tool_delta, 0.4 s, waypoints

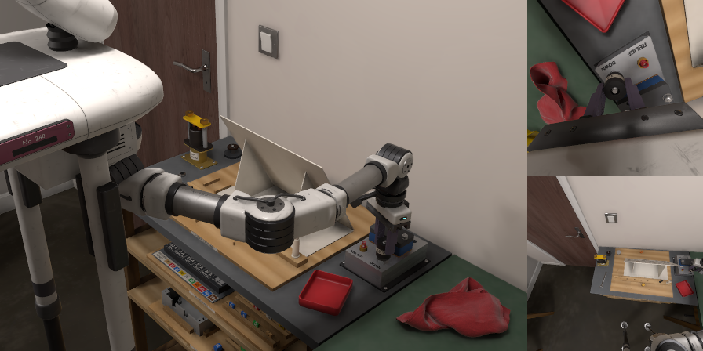R 288 917 1276, 0 100 0, -41 0 91, 34. Base. Camera 1018, 0 50 87, 100 0 0

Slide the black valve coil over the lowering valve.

R500500509500500500466 B500500500
